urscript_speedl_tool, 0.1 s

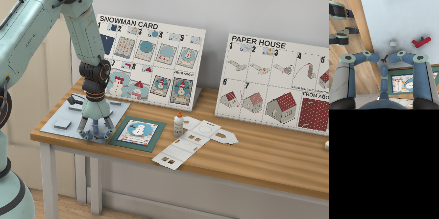R -173 1003 1517, 0 100 1, 79 0 61, 24, tips 0 -20 133, 17 10 132, -17 10 132. Base. Camera 1014, 3 50 86, 100 -5 0

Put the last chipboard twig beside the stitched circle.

speedl(in_tool([0.003, 0.007, 0.035, 0.00, 0.00, 0.00]), a=5)
rq_move(211)
set_thumb([0.000, 0.000, 0.000])
set_index([0.000, 0.000, 0.000])
set_middle([0.000, 0.000, 0.000])
set_base([0.000, 0.000, 0.00])
